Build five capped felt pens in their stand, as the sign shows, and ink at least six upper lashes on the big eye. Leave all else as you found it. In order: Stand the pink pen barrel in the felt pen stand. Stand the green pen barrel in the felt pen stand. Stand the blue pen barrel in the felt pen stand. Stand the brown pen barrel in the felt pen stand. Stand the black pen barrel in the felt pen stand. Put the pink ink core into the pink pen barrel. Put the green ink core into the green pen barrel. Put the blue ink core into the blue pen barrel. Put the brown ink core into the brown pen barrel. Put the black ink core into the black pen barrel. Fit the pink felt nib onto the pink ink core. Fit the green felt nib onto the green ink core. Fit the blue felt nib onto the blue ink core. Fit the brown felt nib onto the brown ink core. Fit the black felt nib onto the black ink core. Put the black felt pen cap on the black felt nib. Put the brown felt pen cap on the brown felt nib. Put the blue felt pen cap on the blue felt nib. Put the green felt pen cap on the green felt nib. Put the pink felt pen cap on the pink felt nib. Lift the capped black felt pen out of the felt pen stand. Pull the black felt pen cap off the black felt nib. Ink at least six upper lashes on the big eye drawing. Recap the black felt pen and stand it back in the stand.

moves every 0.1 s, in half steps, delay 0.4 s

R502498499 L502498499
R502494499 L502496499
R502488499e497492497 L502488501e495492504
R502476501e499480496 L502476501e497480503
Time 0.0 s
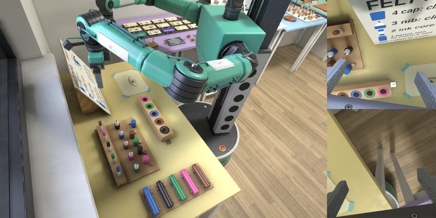C546 R431654528500600500484500599110e485610603 L447631414500600499485501599110e524589363

R502466501e499468496 L502466501e497470503
R502458501e497464497 L502458501e495466504
R502448499e496458495 L502450499e495458504
R502446499e496454495 L502446499e497454505
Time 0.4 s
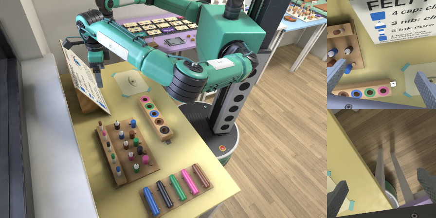C546 R431653528500600500484500599110e485610603 L447629414500600499485501599110e524588363

R502454499e496458495 L502452499e497458503
R502456499e497460497 L502456501e495460504
R502456499e497458497 L502456499e497458503
R502456499e497460497 L502456499e497460503
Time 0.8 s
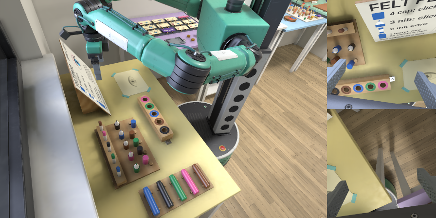C546 R431643528500600500484500599110e485602603 L447620414500600499485501599110e524580363

R502456501e497460497 L504456499e497460503
R502458501e497460497 L502458501e497462503
R502456499e497460497 L502456501e495462504
R502456499e496460495 L502456499e495460504
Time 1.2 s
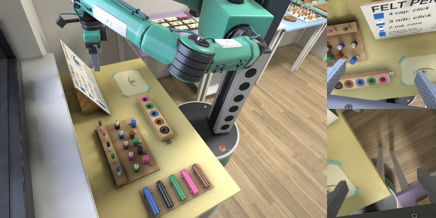C546 R431634528500600500484500599110e485592603 L447610414500600499485501599110e524570363

R502454499e496458495 L502454499e497458503
R502456501e497458497 L502456499e497460503
R502458501e497460497 L502458501e495460504
R502456499e497460497 L502456501e495460504
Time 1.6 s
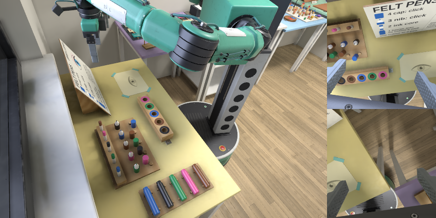C546 R431624528500600500484500599110e485583603 L447601414500600499485501599110e524561363

R502452499e496456495 L502452501e497456503
R502452499e496456495 L504452499e497456503
R502454501e497458497 L504454499e497458503
R502456501e497460497 L502458499e495460504
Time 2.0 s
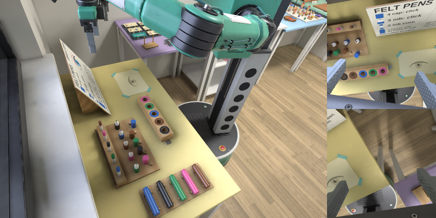C546 R431615528500600500484500599110e485573603 L447591414500600499485501599110e524552363

R502462499e497460497 L502462501e495460504
R502474499e497468497 L502474501e494470502
R502484501e497482497 L502484501e495484504
hold
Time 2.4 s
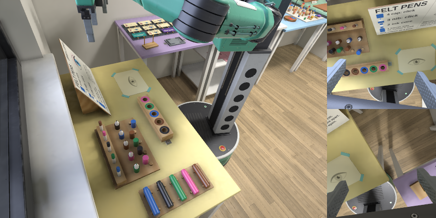C546 R431605528500600500484500599110e485564603 L447582414500600499485501599110e525542363

hold
R502496499 L502496499
hold
hold
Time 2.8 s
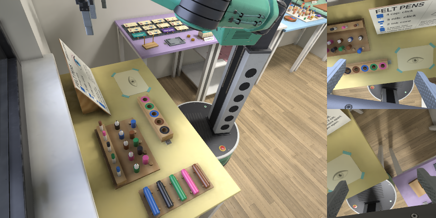C546 R431601528500600500484500599110e485557603 L447577414500600499485501599110e524535362

B500502502
B498509508
B495520517
B491533528
B488543537
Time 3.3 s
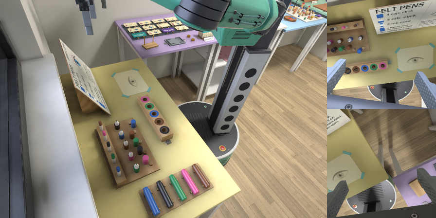C546 R431601528500600500484500599110e485557603 L447577414500600499485501599110e524535362

B486552545
B484558551
B483561553
B482562555
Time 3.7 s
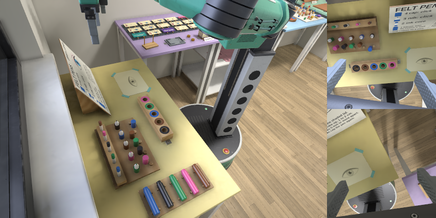C546 R433601508500600499478501598110e483557590 L456577395500600499479501598110e535535351

B483561554
B484557551
B486551545
B488542538
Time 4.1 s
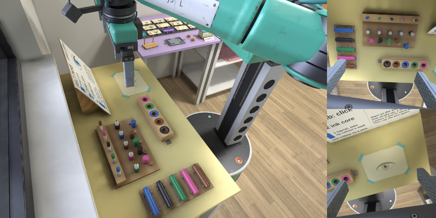C546 R445601458500600500464500593110e482557550 L485577350500600499464501593110e567535321

B491532528
B495520518
hold
hold
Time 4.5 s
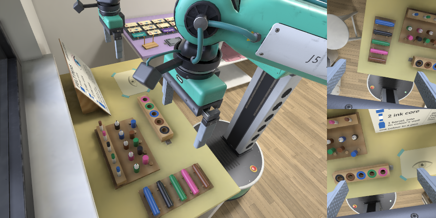C546 R463600414500600500450500587110e486557508 L519577312500600500451500587110e606535295

hold
hold
hold
hold
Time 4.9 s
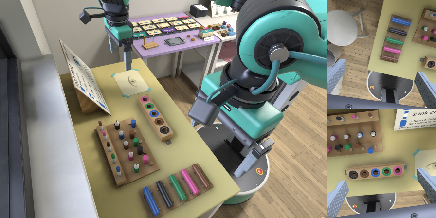C546 R470600401500600500447500585110e490557493 L530577303500600500447500585110e621535287

hold
hold
hold
hold
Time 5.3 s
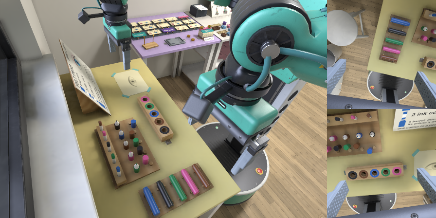C546 R469601402500600500447500585110e490557493 L530577303500600500447501585110e621535287

B501500500
B508500500
B519500500
B528500500
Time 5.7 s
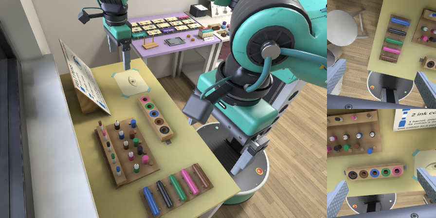C546 R469601402500600500447500585110e490557493 L529577303500600500447501585110e621535287

B530500500
B523500500
B511500500
hold
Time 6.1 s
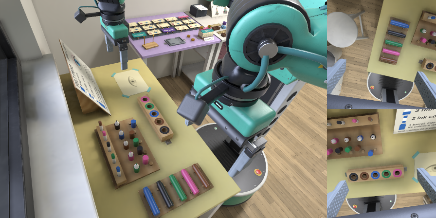C546 R466600400500600500447500585110e486557491 L526576301500600499447500585110e618535285

hold
hold
hold
hold
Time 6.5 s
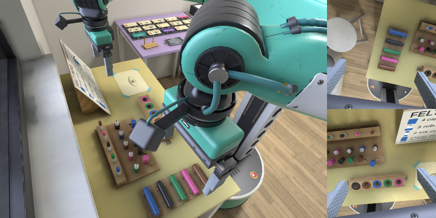C546 R457602394501600500447500585110e478557486 L517578296501600500447501585110e610535280

hold
hold
hold
hold
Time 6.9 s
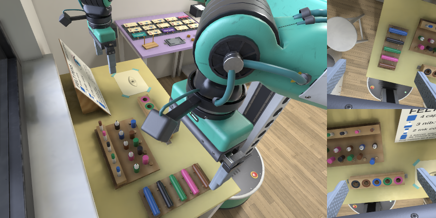C546 R458601395500600500447500585110e479557486 L519577296500600500447501585110e610535280

R491500519500502500500 L503518510498490501460
R478500540500504500500 L503540518496480501460
R469498564500506500500 L506558527492472502460
R463498578500506500500 L508568535490466503464
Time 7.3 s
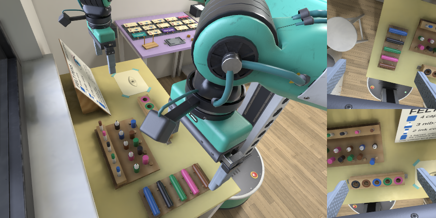C546 R459600395500600500447500585110e479557486 L519577297500600499447501585110e610535280

R460498583500506500500 L509576539490464503500e487518500
R461498578500506500500 L509576537490462503500e484514503
R470498561501506502500 L508576535490462503500
R480498544501504502500 L508578535492462502500
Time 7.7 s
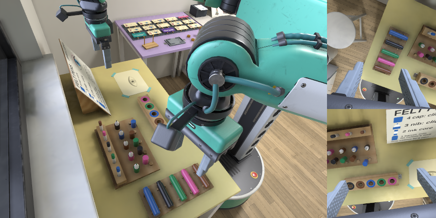C546 R453601405500600500449500586110e480557492 L519587301499600495434503575047e610538279

R492498521 L510576535492464502500
L510576535490462503500
R502498501 L511576536490462503500e462522513
L511576536490462503500
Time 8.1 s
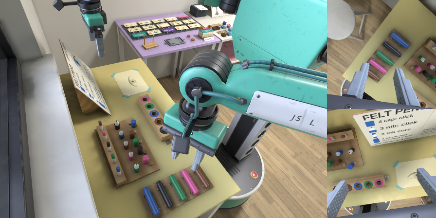C546 R445601420500600500453500588110e482559504 L521604309500599488416506553040e608541279

L510574535490462503500
L510576535492462502500
L510576535490462503500
L510576535490464503500e455536524
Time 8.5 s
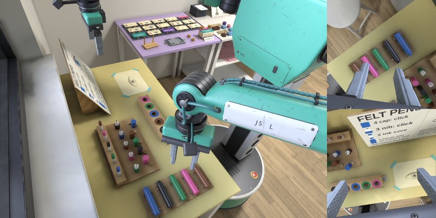C546 R444601422500600500453500588110e483559506 L522621316502598481404508527040e602547281

L513576536490464503500
L510570535491464505500
L509556529493470504500
L508540521496480501500
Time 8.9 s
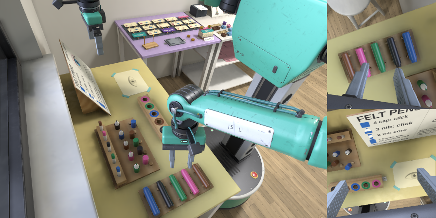C546 R444601422500600500453500588110e483559506 L524638324507597475400507498040e593554284

L507520508498490501500
hold
hold
L502498499
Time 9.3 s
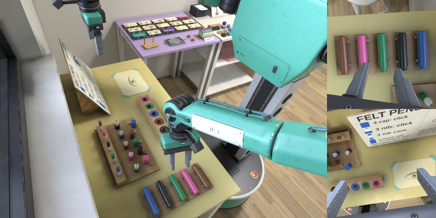C546 R444601422500600500453500588110e483559506 L526652331511595472403503474040e585563289

hold
R504496499
hold
R506496498
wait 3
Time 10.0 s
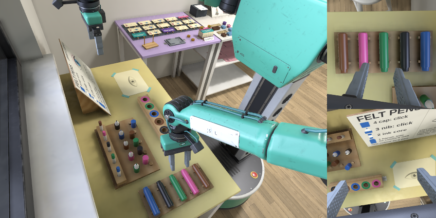C546 R444601422500600500453500588110e483559506 L526654331512595472404503471040e584565290

L511512509498494501500
L520526519496486501500
L528538529496480501500e485524513
L529542533494478502500e482524516
Re498492492 L528538529494482502500
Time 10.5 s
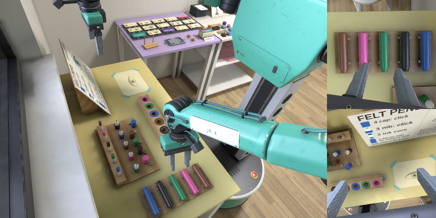C546 R445601422500600500453500588110e483559506 L526654331512595472404503471040e584565290

L521528521496486501500
L512512511
hold
L502498499
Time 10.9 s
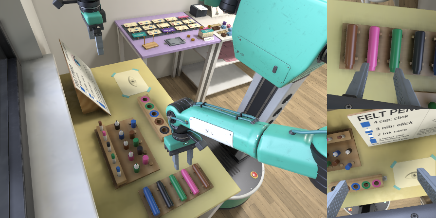C546 R445601422500600500453500588110e483559506 L531661337515594470409501459040e581569293

hold
hold
hold
L504496499
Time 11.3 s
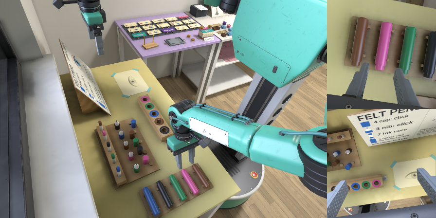C546 R445601422500600500453500588110e483558506 L533665340516594470411500453040e580572294

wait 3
L511516486
L517536474
L521550467
L521556467
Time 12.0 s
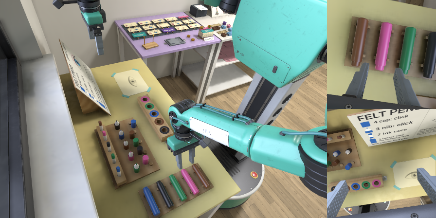C546 R445601422500600500453500588110e483558506 L533665340516594470411500454040e580572294

L515550475
L510538485e502518501
L508522491
hold
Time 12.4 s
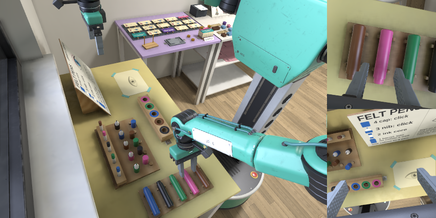C546 R445601422500600500453500588110e483558506 L536673334516594470412500453040e583576292

L504500499
L502498499500500500460
hold
hold
